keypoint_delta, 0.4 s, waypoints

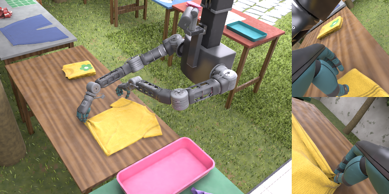R -321 1307 1323, -8 99 -14, -46 -16 -87, 0, tips 15 37 125, 21 51 126, 4 51 127, -12 47 121. L -76 1258 1541, -6 100 6, 72 8 -68, 34, tips 15 -22 124, 21 -72 125, 4 -71 125, -13 -72 121. Base. Camera 1335, 4 63 77, 100 -6 0

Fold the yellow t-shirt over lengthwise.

R500500499501500502501500502t506546474i497472485m502484491r500501501 L488527537498499498510502497t500500500i500500500m500500500r500500500 B500500500
